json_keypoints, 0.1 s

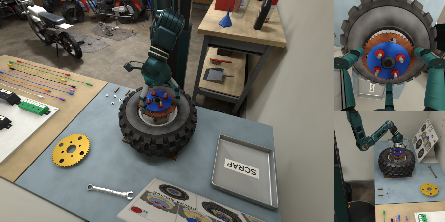R 422 57 210, 0 0 -100, -90 43 0, 127, tips 0 -73 153, 62 36 153, -62 36 153. Base. Camera 811 174 615, -63 -13 -77, -22 98 1
{"arm": {"points": [422.4, 56.6, 329.6, 488.5, 24.9, 209.4, 355.4, 88.2, 209.8], "thumb": [0.0, -72.7, 152.7], "index": [61.9, 35.7, 152.6], "middle": [-62.2, 35.9, 152.7]}, "base": [0.0, 0.0, 0.000]}

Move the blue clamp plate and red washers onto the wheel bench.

{"arm": {"points": [422.2, 56.6, 322.3, 488.8, 24.8, 202.3, 355.4, 88.2, 202.4], "thumb": [0.0, -72.2, 152.7], "index": [62.0, 35.5, 152.5], "middle": [-62.0, 36.0, 152.6]}}
